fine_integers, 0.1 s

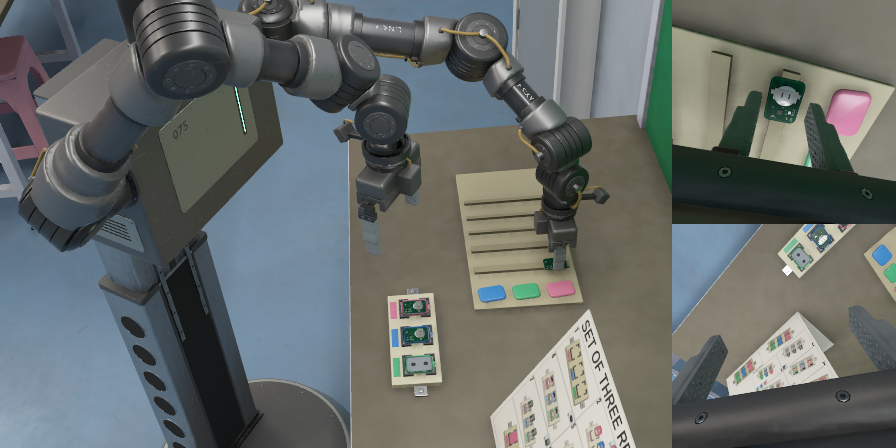R 457 8 421, 0 0 -100, 0 100 0, 110. L 582 403 39, 0 0 -100, 54 -84 0, 40. Camera 986 -834 1349, -44 59 -68, 85 52 -11
45659,811,42112,4,-31414,6,11000,58203,40327,3864,30128,8876,60,4009

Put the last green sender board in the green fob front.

45673,807,42110,-14,-31411,7,11000,58219,40340,2938,30127,8879,68,4009
